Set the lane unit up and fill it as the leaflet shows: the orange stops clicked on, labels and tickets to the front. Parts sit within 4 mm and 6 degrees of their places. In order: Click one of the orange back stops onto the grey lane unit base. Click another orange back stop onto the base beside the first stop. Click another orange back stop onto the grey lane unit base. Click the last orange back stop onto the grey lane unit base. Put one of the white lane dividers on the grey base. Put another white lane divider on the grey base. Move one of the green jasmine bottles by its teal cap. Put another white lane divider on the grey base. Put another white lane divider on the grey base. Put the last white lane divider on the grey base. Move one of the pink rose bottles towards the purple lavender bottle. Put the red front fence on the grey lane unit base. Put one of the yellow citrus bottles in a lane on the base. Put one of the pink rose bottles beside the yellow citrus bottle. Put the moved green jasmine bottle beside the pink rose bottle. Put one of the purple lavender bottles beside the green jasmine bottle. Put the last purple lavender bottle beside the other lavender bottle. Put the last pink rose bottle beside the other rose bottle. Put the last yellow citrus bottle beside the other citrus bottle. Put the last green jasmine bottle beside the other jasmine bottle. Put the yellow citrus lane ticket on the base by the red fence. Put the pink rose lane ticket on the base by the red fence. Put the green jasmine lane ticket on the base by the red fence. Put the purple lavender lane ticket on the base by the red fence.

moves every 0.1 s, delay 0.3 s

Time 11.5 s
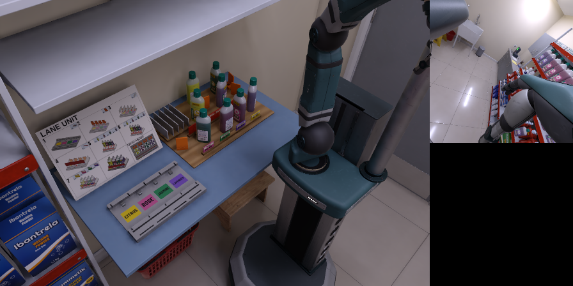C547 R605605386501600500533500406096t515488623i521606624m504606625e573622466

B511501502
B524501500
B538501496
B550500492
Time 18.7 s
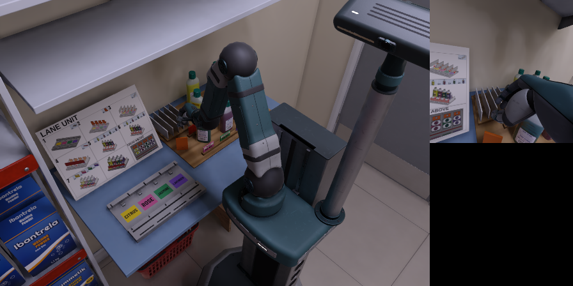C547 R462748513447583516501482598014t515532624i521562625m504561626e512631444

R500495500e500495500
R500487500e500487500
R500479500e500480499
R500474500e502476497
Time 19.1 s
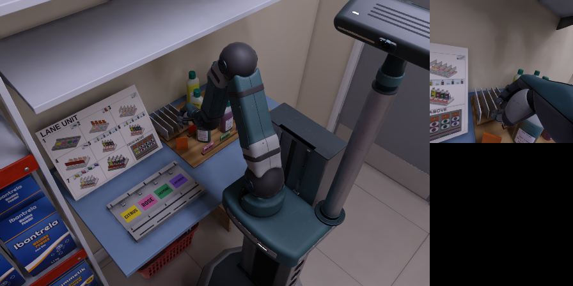C547 R462748513447583517501481598014t515532624i521562625m504561626e512631445

R500473500e502475496
R500476499e501477498
R500479500e500479500
R499483500e498481504
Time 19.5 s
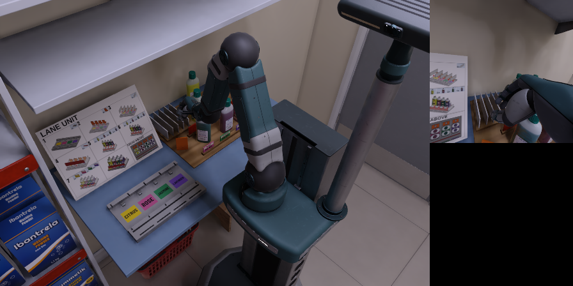C547 R462738513447583517501481598014t515532624i521562625m504561626e512624444

R500490500e496487506
hold
R500501500
hold
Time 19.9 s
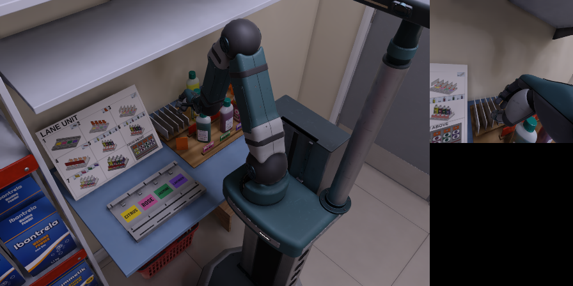C547 R462730513446583517501481598014t515532624i521562625m504561626e512615444

hold
hold
hold
hold
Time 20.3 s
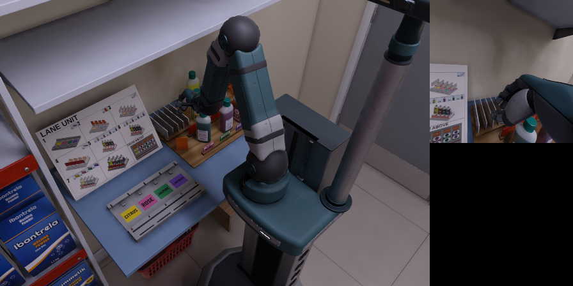C547 R462730513447583517501481598014t515532624i521562625m504561626e512614445

R504504506501501501500
R507512511503502501500
R508532507503501500500
R507552499502500499500
R505562493500499498500
R503559492498499498500
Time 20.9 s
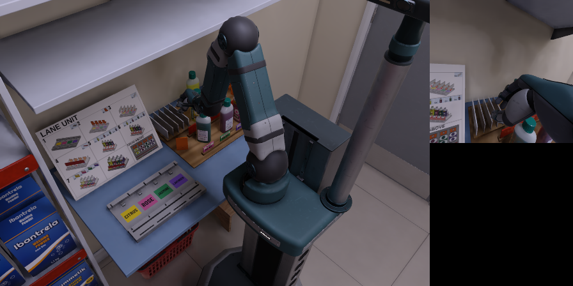C547 R464732515446582519503479598014t515532624i521562625m504561626e511616448

R501546494
R499531496
R498516498
hold
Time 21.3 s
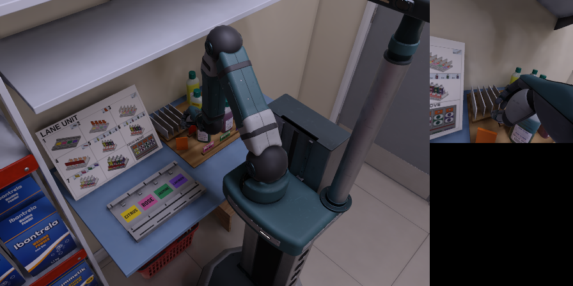C547 R466755514448583519502479598014t515532624i521562625m504561626e502632465

R500500500500500500500
hold
hold
hold
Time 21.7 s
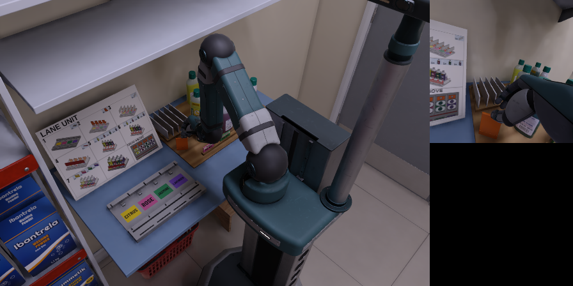C547 R465764513448583518501480598014t515532624i521562625m504561626e499639470

hold
R498509500500499499500t500505500i500495500m500494500
R495518499
R494522499500498500500t500505500i500495500m500494500
R494520499t500505500i500494500m500494500
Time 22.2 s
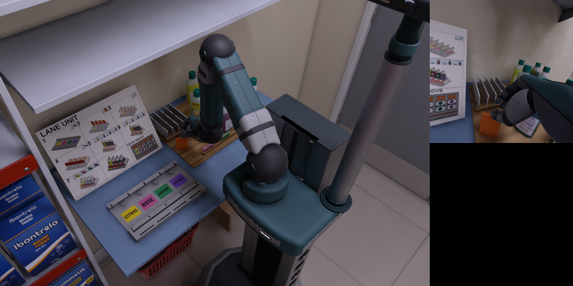C547 R465764513448583518501480598014t515532624i521561625m504561626e499639470

R497512499500499500500t500501500i500495500m500495500
Ri500495500m500498499
R500501500t501517493i499490495m500494496
Rt504533483i498481489m501489493
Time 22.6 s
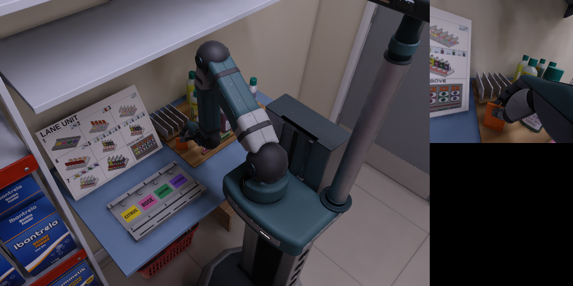C547 R463772512448584517499480598003t515537625i521555626m504554626e495647473

Rt506543473i498474483m501485491
Rt506541475
Rt505539476
R500499500i498473484
